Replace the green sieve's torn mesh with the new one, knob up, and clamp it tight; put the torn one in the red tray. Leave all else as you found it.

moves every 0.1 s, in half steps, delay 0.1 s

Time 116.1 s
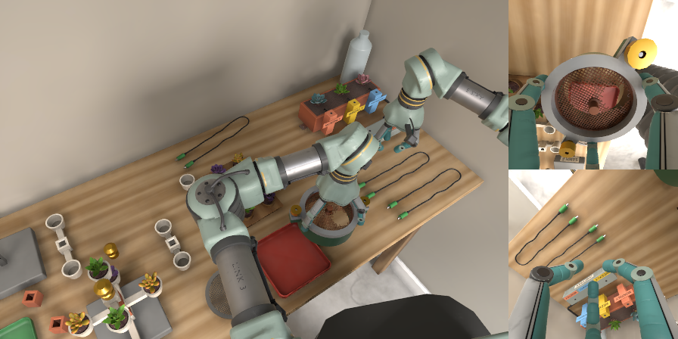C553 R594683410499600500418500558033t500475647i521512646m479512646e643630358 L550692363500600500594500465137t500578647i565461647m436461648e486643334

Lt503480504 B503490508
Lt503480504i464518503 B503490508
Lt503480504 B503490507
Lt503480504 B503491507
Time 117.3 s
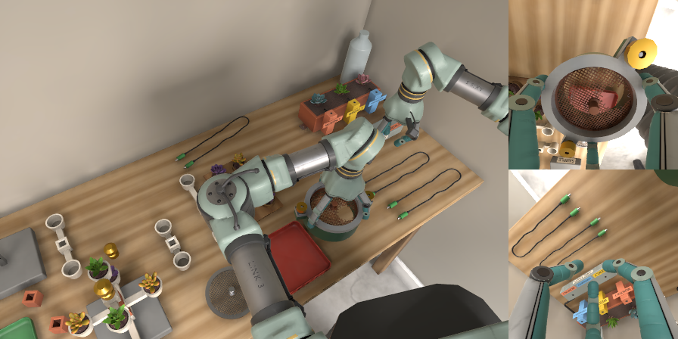C553 R595682415499600500416500554033t500475647i521512646m479512646e647630366 L553692366500600500595500469137t500578647i565461647m435461648e491643335

Lt503480504 B501498502
Lt503480504 B501496504
Lt503480504 B501494505
Lt503480504 B502493505
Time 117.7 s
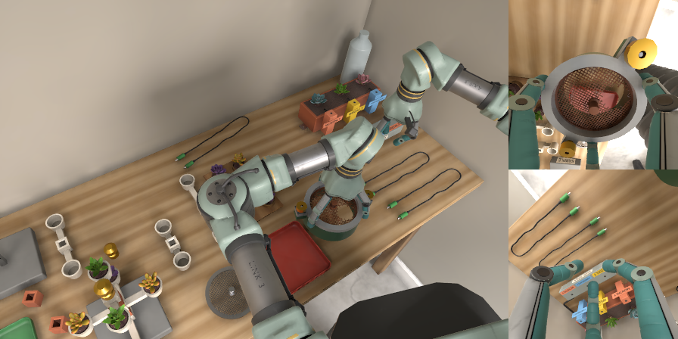C553 R594683415499600500416500554033t500475647i521512646m479512646e647630367 L553692367500600500595500469137t500578647i565461647m435461648e491643335

Lt503481504 B503492506
Lt503481504 B503491506
Lt503481504 B503490507
Lt503481504 B503490508
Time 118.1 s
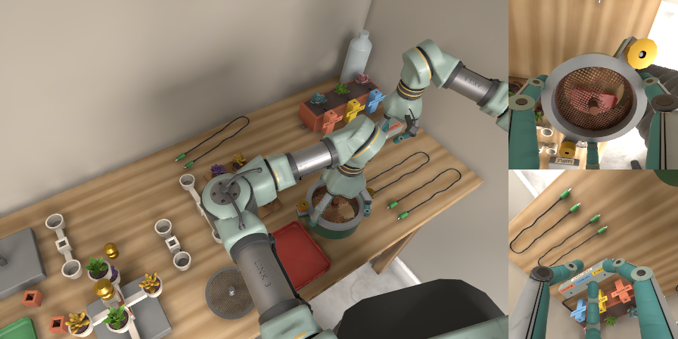C553 R595683417499600500415500552033t500475647i521512646m479512646e648630369 L554692368500600500596500471137t500578647i565461647m435461648e493643335

Lt503481504 B503490508
Lt503481504m535518503 B503489508
Lt503481504 B503489508
Lt503481504 B503490508
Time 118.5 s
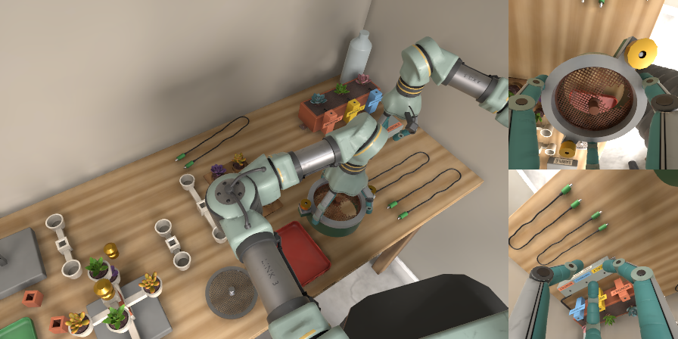C553 R595683420499600500414500550033t500475647i521512646m479512646e649630373 L556692369500600500596500473137t500578647i565461647m435461648e495643335

Lt503481504 B503491507
Lt503481504 B503491507
Lt504481504 B502492506
Lt504481504 B502493505
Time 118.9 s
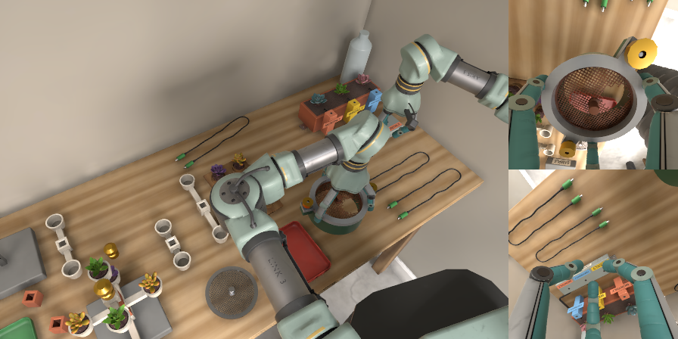C553 R595683422499600500413500548033t500475647i521512646m479512646e650630376 L557692371500600500597500475137t500578647i565461647m435461648e497643335

Lt503481504 B502494504
Lt503481504 B502495504
Lt503481504
Lt503481504
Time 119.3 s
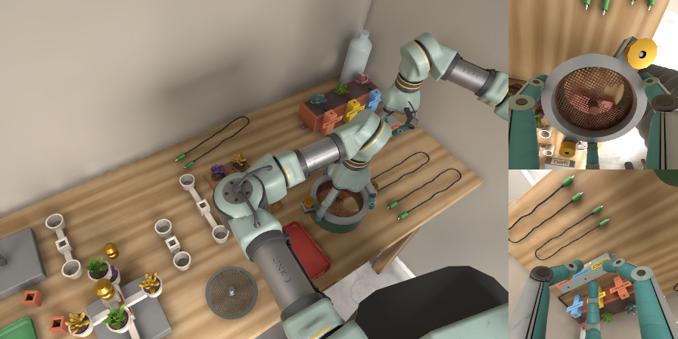C553 R595683423499600500412499547033t500475647i521512646m479512646e651630379 L558692372500600500597500476137t500578647i565461647m435461648e498643335

Lt503481504m536518503 B500499500
Lt503481504 B500498501
Lt503481504 B501497503
Lt503481504 B501496504
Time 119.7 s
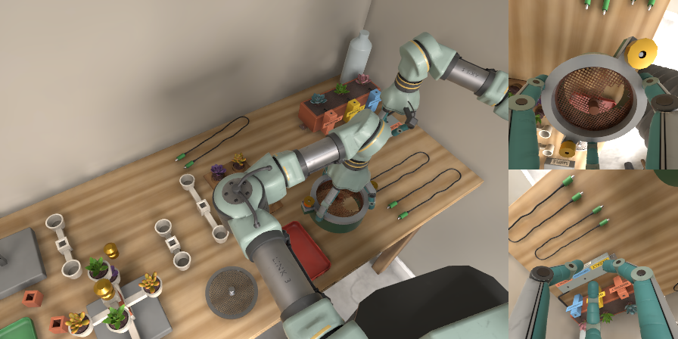C553 R595682423499600500412500547033t500475647i521512646m479512646e651630379 L557692372500600500597500477137t500578647i565461647m436461648e498643335

Lt503481504 B502494504
Lt503481504 B502493505
Lt503481504 B503492506
Lt503481504 B503491507
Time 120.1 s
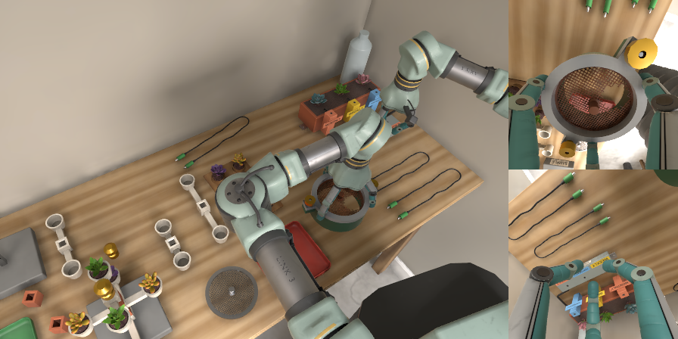C553 R595683425499600500411500546033t500475647i521512646m479512646e651630381 L558692373500600500598500478137t500578647i565461647m436461648e499643336

Lt503481504 B503490507
Lt503481504 B503489508
Lt503481504 B503489508
Lt503481504 B503489508
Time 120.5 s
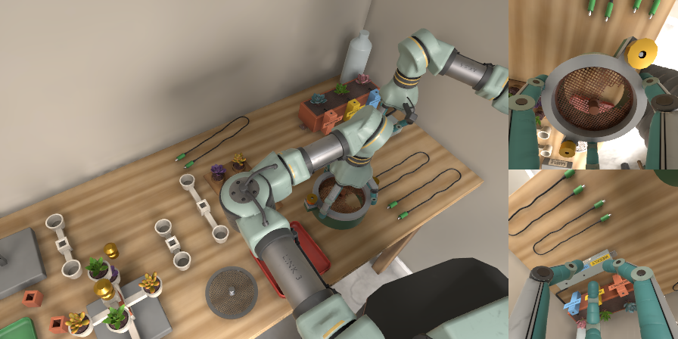C553 R595683427499600500410500544033t500475647i521512646m479512646e652630384 L559692375500600500598500480137t500578647i565461647m436461648e501643336

Lt503481504 B503490508
Lt503481504 B503490508
Lt503481504 B503491507
Lt503481504 B503491507
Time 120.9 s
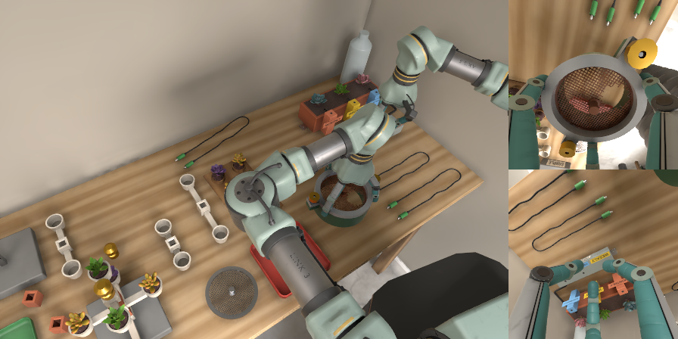C553 R595683430499600500409500542033t500475647i521512646m479512646e653630388 L561692376500600500598500482137t500578647i565461647m436461648e503643336

Lt503481504 B502492506
Lt503481504 B502493505
Lt503481504 B502495504
Lt503481504 B502496503
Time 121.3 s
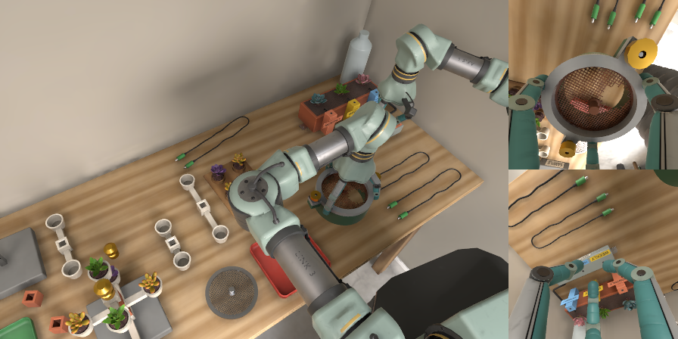C553 R595683432499600500409500541033t500475647i521512646m479512646e654630391 L561692377500600500599500484137t500578647i565461647m436461648e505643337

Lt503481504 B501497502
Lt503481504
Lt503481504 B500498501
Lt503481504 B501497503
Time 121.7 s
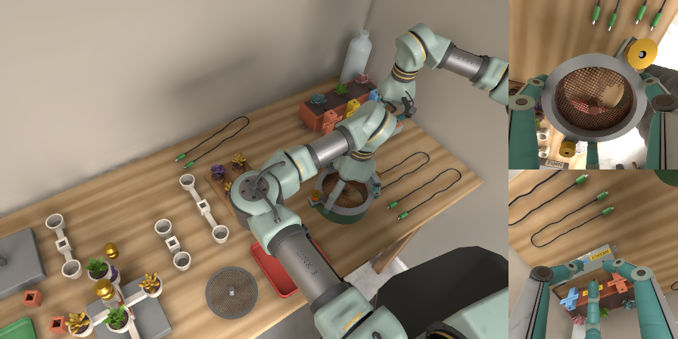C553 R595683432499600500408500540033t500475647i521512646m479512646e654630392 L562692378500600500599500484137t500578647i565461647m436461648e505643337

Lt503481504 B501494505
Lt503481504 B502492506
Lt503481504 B503491506
Lt503481504i465518503 B503491507
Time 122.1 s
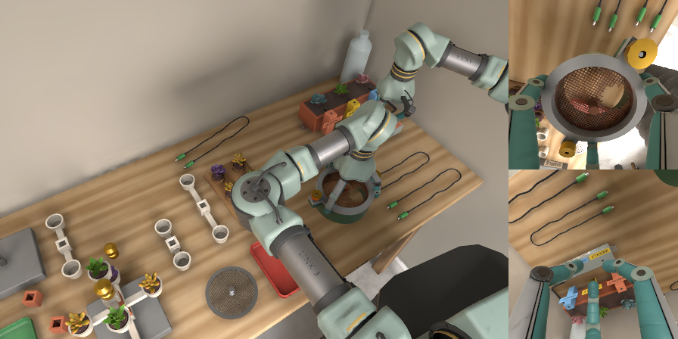C553 R595682433500600500408500539033t500475647i521512646m479512646e654630394 L562692379500600500599500486137t500578647i565461647m436461648e506643337

Lt503481504 B502492506
Lt503481504 B502493505
Lt503481504
Lt503481504
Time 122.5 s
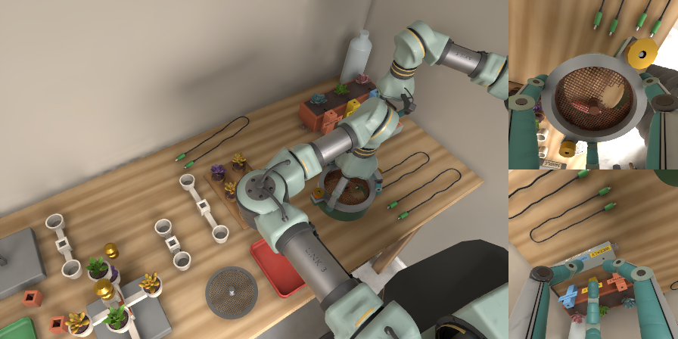C553 R595683436499600500407500538033t500475647i521512646m479512646e655630397 L563692380500600500599500487137t500578647i565461647m436461648e508643337

Lt504481504
Lt504481504
Lt504481504
Lt504481504
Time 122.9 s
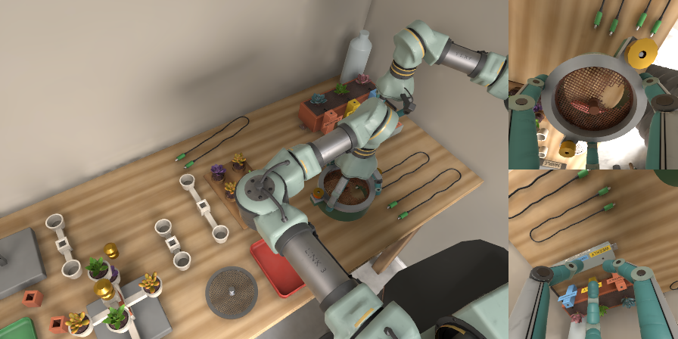C553 R595682435499600500407500537033t500475647i521512646m479512646e655630397 L563692380500600500599500487137t500578647i565461647m436461648e508643338

Lt504481504
Lt504481504
Lt504481504
Lt504481504
Lt504481504
Lt504481504
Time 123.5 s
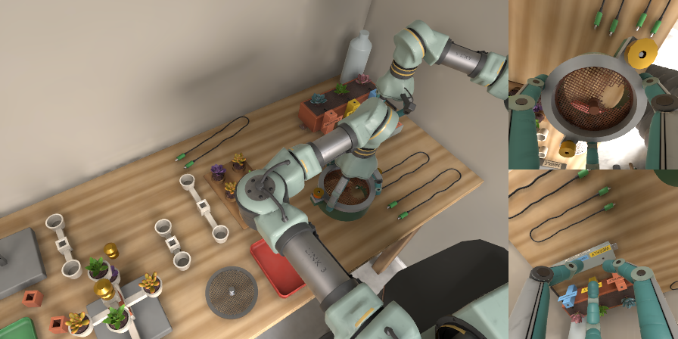C553 R595683436499600500407500538033t500475647i521512646m479512646e655630397 L563692380500600500599500487137t500578647i565461647m436461648e508643338

Lt504481504
L502498498t504481504
L502506498t504481504
L502516498t504481504
L502522498t504481504
L504524499t504481504
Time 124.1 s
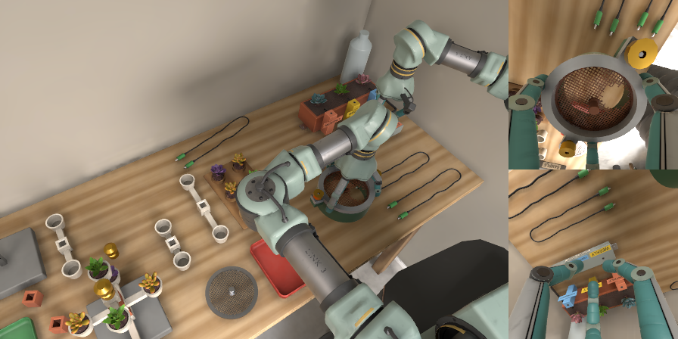C553 R595683436499600500407500538033t500475647i521512646m479512646e655630397 L563694380500600500599500487137t500578647i565461647m436461648e508645338

L504522499t504481504
L504522499t504481504
L504524499t504481504
L502524500t504481504
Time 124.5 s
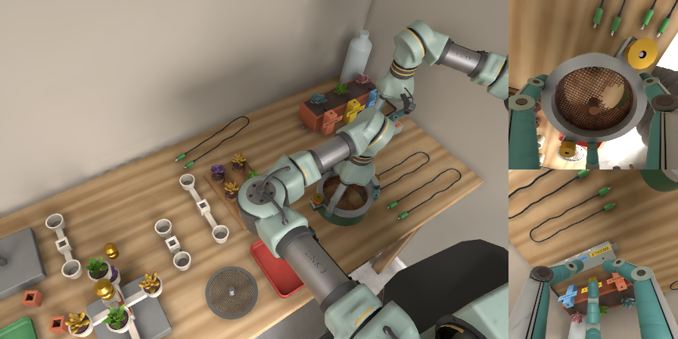C553 R595683436499600500407500538033t500475647i521512646m479512646e655630397 L564699381500600500599500487137t500578647i565461647m436461648e509648337

L502524498t504481504
L502524498t504481504
L502524498t504481504
L500524498t504481504
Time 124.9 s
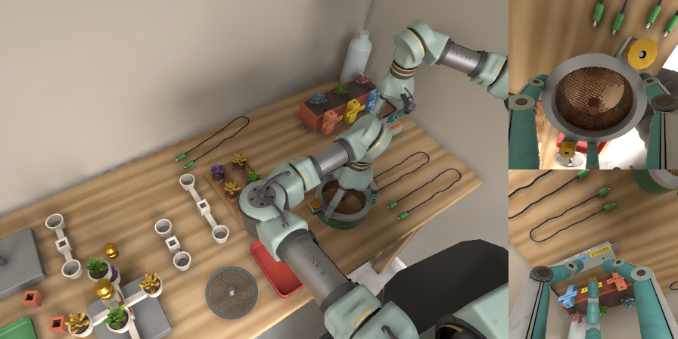C553 R595683436499600500407500538033t500475647i521512646m479512646e655630397 L564705381500600500599500487137t500578647i565461647m436461648e509651337

L499524496t504481504
L499526496t504481504
L499524496t504481504e505528497
L500524498t504481504e505528497
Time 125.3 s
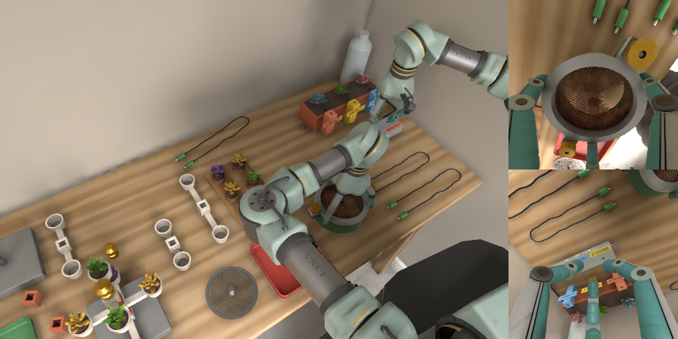C553 R595683436499600500407500538033t500475647i521512646m479512646e655630397 L564710381500600500599500487137t500578647i565461647m436461648e509655337

L502524498t504481504m536518503
L502522498t504481504
L501520496t504481504i465517503
L499514496t504481504
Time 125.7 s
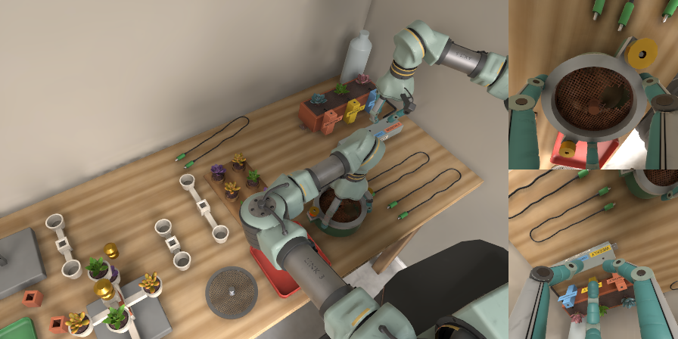C553 R595683436499600500407500538033t500475647i521512646m479512646e655630397 L564716381500600500599500487137t500578647i565461647m436461648e510660336

Lt504481504
Lt504481504i464517503
L500494498t504481504
Lt504481504
Lt504481504
L501498496t502483504i468516504m533517504
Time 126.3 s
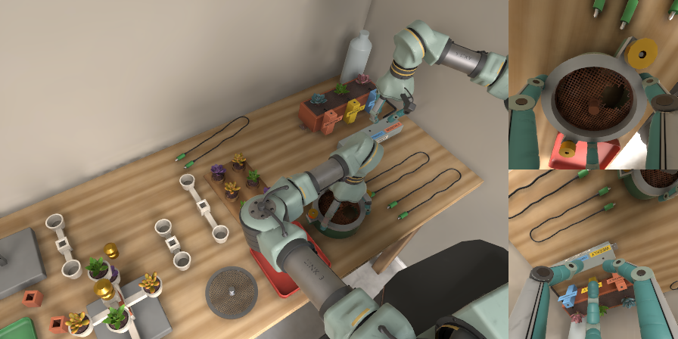C553 R595683436499600500407500538033t500475647i521512646m479512646e655630397 L564718381500600500599500487137t500578647i565461647m436461648e510661336

Lt502492502i486507503m515507503
Lt500501500i501500500m499500500
L500496498500498500500t500502500i501499500m499499500
Lt500503500i502498500m498499500
